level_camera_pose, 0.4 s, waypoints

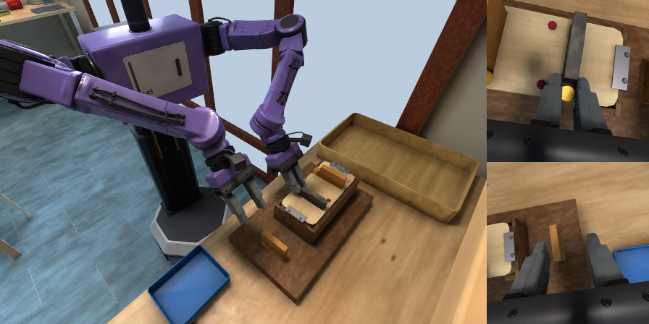R 3 472 326, 45 78 -44, -70 0 -72, 46. L 138 555 465, 42 81 -41, -70 0 -71, 19. Camera 1505, -2 70 72, 100 3 0
R501618331545578456430500428046 L535639366542581459430500429019

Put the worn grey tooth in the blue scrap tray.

R501618332 L534632367542581458430500429000
